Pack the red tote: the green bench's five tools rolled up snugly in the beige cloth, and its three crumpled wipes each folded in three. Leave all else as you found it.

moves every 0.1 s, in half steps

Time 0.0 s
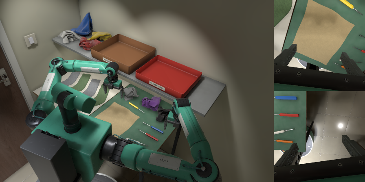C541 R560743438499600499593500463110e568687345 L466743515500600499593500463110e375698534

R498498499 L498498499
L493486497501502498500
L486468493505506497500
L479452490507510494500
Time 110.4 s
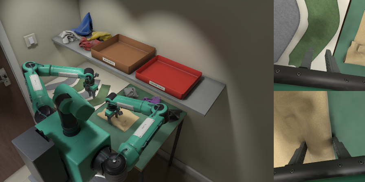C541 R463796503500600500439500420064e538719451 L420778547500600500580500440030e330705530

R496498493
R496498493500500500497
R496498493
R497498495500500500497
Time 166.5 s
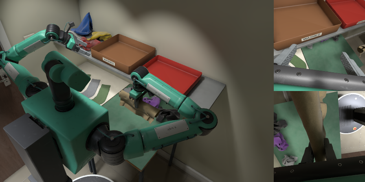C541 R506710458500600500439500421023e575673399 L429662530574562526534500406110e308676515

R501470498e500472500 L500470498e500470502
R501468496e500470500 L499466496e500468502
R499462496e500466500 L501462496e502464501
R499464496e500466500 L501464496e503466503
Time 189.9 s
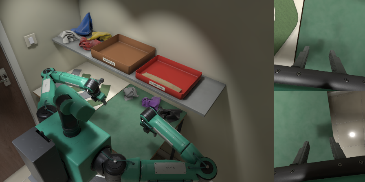C541 R527761449515597521579501439050e580722369 L445761515521594528580500439050e353725541

R498512499e500516502 L500512498e502516501
R500506498
hold
hold
hold
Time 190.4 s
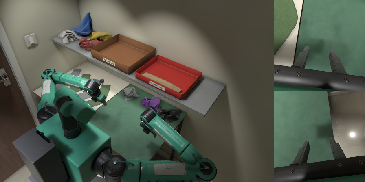C541 R527763449515597521579501439050e580724369 L445762515521594528580500439050e353726541

L505524503
L511546510
L516554517501500498500
L522554522503500497500
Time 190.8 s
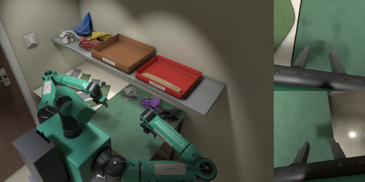C541 R527763449515597521579501439050e580724369 L448770517521594528580500439050e353731541

L524550525
L530544530501502498500
L538534538
L544528545502500500500
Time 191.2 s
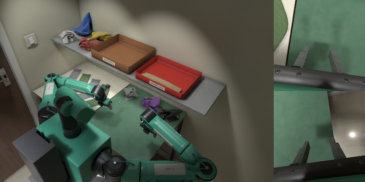C541 R527763449515597521579501439050e580724368 L455780524523593529579500439050e356736542

L550522554
L555518559
L555512561
L555506561
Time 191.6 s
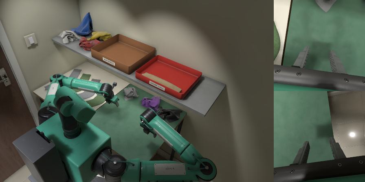C541 R527763449515597521579501439050e580724369 L467785537522593529579500439050e364739543

L551502558498500500500
L547498553497500503500
L544496547495500503500
L539498544495500503500
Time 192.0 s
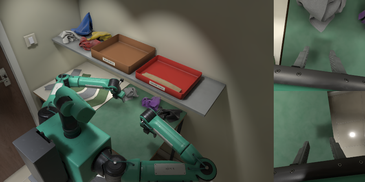C541 R527763449515597521579501439050e580724369 L477786549520594527579500439050e374738544

L534498539
L528496532498500500500
L515496519498500500500
hold
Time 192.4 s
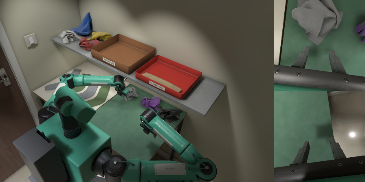C541 R527763449515597521579501439050e580724368 L484786556519595524579500439050e380738545

hold
L500498498
L500498498502500500497
L500500500503496497500e504494501
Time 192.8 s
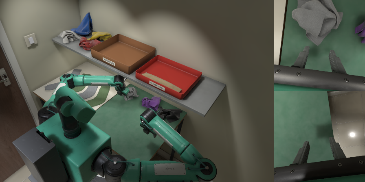C541 R527763449515597521579501439050e580724368 L484786556519595525579500439047e380738545

L500502502507492496495
R498498499 L499506502511488493500
L498508500513488493495
L499510502515486492500
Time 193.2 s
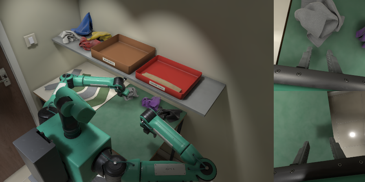C541 R527763449515597521579501439050e580724369 L484787557520592533584501445037e380738545

L501510504514484490494
L500512502514484490500
L499512502516486490494
L499512502517486492500
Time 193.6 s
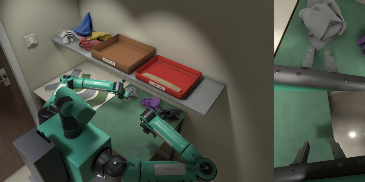C541 R527763449515597521579501439050e580724369 L484790558522586546590501456025e379741544

L499514504515486492500
L502514510
L506516515
L507516519500498500500
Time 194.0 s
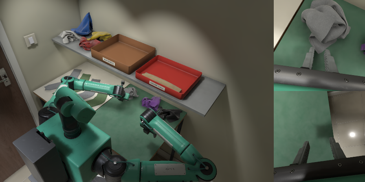C541 R527763449515597521579501439050e580724369 L485793560522582553592500461025e381743544

L507514521
L505506513
hold
hold
hold
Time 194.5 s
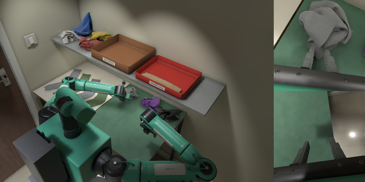C541 R527763449515597521579501439050e580724369 L486795563521582553593500462025e382744544

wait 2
L500500500
L500502502
L501504504
L501504504
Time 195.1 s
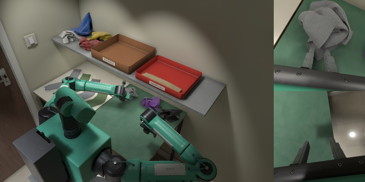C541 R527763449515597521579501439050e580724369 L486796564521582553592500462025e382744544

hold
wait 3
L498502500500500500495
hold
hold
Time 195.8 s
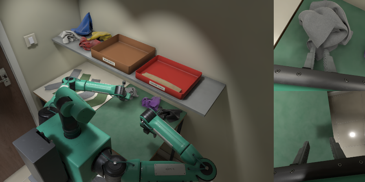C541 R527763449515597521579501439050e580724369 L486796564521582553593501462020e382744544

hold
L500502500500500500494
hold
hold
hold
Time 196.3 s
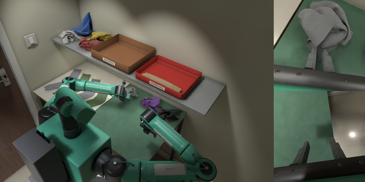C541 R527763449515597521579501439050e580724369 L486796564521582553593501462015e382744544

L498502500500500500495
hold
hold
hold
L498502500500500498497
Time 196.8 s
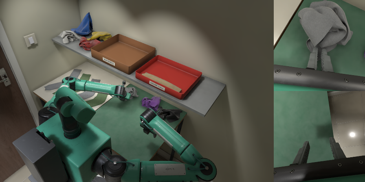C541 R527763449515597521579501439050e580724369 L486796564521582553592501462004e382744544

hold
hold
hold
L500502500500500500495
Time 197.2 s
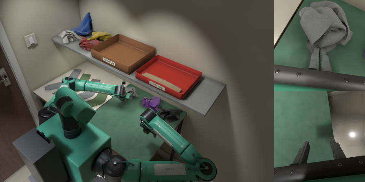C541 R527763449515597521579501439050e580724369 L486796564522582553592500462000e382744544

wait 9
L500504498
L500506500
hold
hold
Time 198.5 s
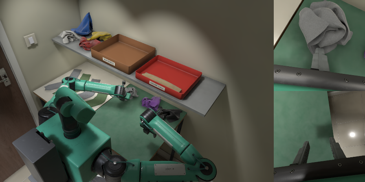C541 R527763449515597521579501439050e580724369 L486796564522582553593500462000e382744544

hold
hold
L496506491497500503500
L491508479493500504500
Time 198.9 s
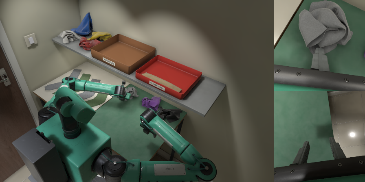C541 R527763449515597521579501439050e580724369 L486796564521582553593500462000e382744544

L487508470489502505500
L484508465485502506500
L483508461485500506500
L483508461485500506500
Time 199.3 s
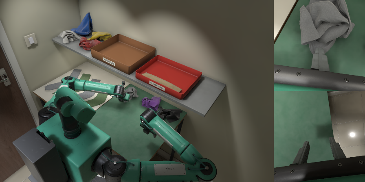C541 R527763449515597521579501439050e580724369 L484796558519587546592500462000e381744544

L485508462483500508500
L485508462485500508500
L485508464487500505500
L487508470489500505500
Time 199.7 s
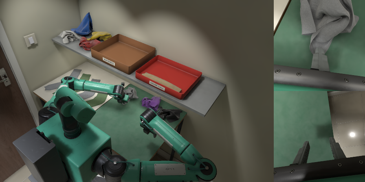C541 R527763449515597521579501439050e580724369 L481796551516591538592500462000e380744544

L492506481491500504500
hold
L497506495
hold
hold
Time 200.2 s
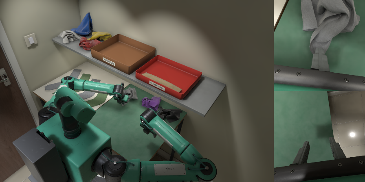C541 R527763449515597521579501439050e580724369 L481797550514593535592500462000e380744544

L497498497495500503500
L500490500493500504511
L501486504492500502500
L501490504492500502518
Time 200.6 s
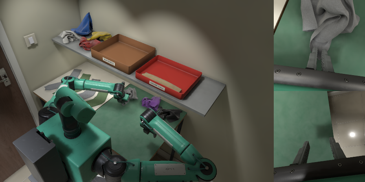C541 R527763449515597521579501439050e580724369 L481795550513594531592500462011e381743544

L499496504493500504500
L501496504493500504510
L500496502492500502500
L500496502492500502500
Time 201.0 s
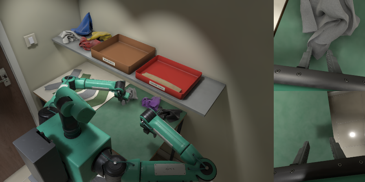C541 R527763449515597521579501439050e580724369 L481795551511596525592500462036e382742544

hold
hold
hold
L499500504
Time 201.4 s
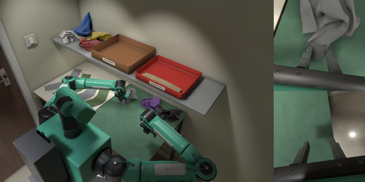C541 R527763449515597521579501439050e580724369 L481794551510597524592500462036e383742544

L498502509500498500497
L498504509500496500500
L499506506500496500500
L499506504
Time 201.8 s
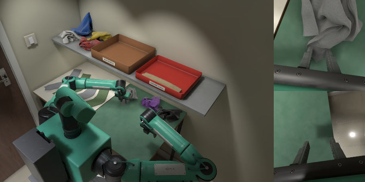C541 R527763449515597521579501439050e580724369 L481796553509597524593500464033e383743544

L499508502500498500500
L498508500
L498508499
hold
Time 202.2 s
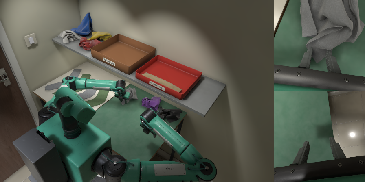C541 R527763449515597521579501439050e580724369 L481797554509597524594500465033e383743544

hold
L500506498500500500495
hold
hold
hold
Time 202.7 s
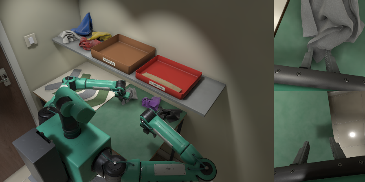C541 R527763449515597521579501439050e580724369 L481797554509597524594500465029e383743544

L500506498500500500494
hold
hold
hold
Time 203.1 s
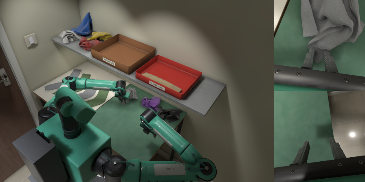C541 R527763449515597521579501439050e580724369 L481797554509597524594500465024e383743544

L498506499500500500494
hold
hold
hold
L500506498498500500494
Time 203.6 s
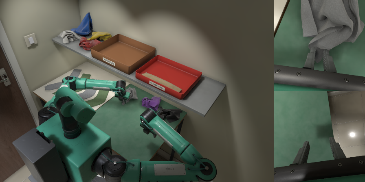C541 R527763449515597521579501439050e580724369 L481797554509597525594500465014e383743544

hold
hold
L498506499
L498506499500500500495
hold
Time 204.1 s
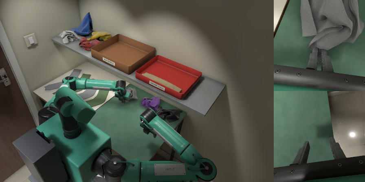C541 R527763449515597521579501439050e580724369 L481797554509597524594500465010e383743544

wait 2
L498506499500500500497
hold
L498506499500500500503
hold
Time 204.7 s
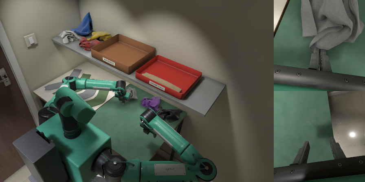C541 R527763449515597521579501439050e580724369 L481797554509597525594500465004e383743544

L498506499500502500495
hold
hold
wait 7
L498498499
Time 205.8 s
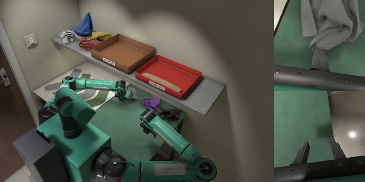C541 R527763449515597521579501439050e580724369 L481797554509597525594500465000e383743544

L498492499498498500510
L500490498500492500507
L501492498504486499500
L501494496504480499500
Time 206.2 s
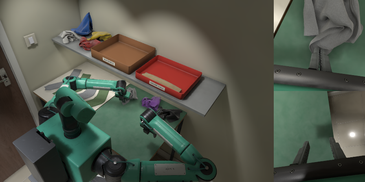C541 R527763449515597521579501439050e580724369 L481796553507596526596500472004e384743544

L501494496504476501508
L501492496504474501500
L501492496504472499506
L501492496504470499500
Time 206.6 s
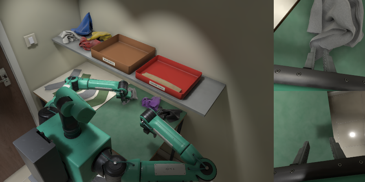C541 R527763449515597521579501439050e580724369 L482794553501595530600501492018e388743544

L503492495504468501505
L503492495506468501500
L503492493506470501506
L501492496504470499500
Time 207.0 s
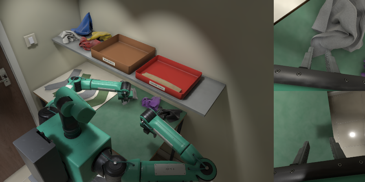C541 R527763449515597521579501439050e580724369 L483793552493594533599501516029e393743543

L501492496504470499504
L499494496504474501500
L501494494504476501503
L501494494504478499500
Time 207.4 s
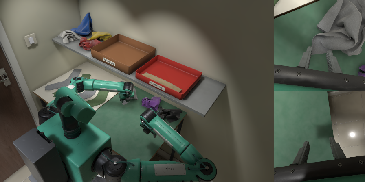C541 R527763449515597521579501439050e580724369 L483792551486593534593501536036e398743542

L499494496504482499500e516490498
L500496498
L500498498500498500500
hold
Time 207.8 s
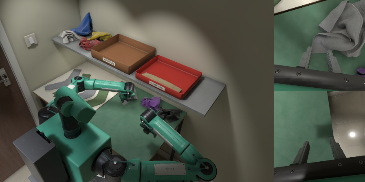C541 R527763449515597521579501439050e580724369 L484792550484593534591500542036e400742542

hold
L499502502500494500500
L499504506498488499500e506496499
L500508508498486499500
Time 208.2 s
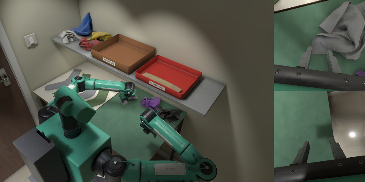C541 R527763449515597521579501439050e580724368 L484792552483593532588500547036e400741542

L497508507498484499497
L497512505498480499500
L499510504498480499500e510492500
L499512502498486499500e504488501
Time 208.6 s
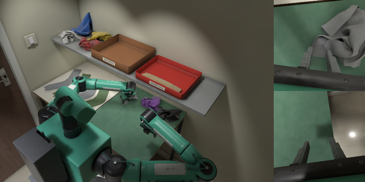C541 R527763449515597521579501439050e580724368 L484795553479594528581501559033e402741542

L498510499500494498500e504490501
L498510499
L498508500
hold
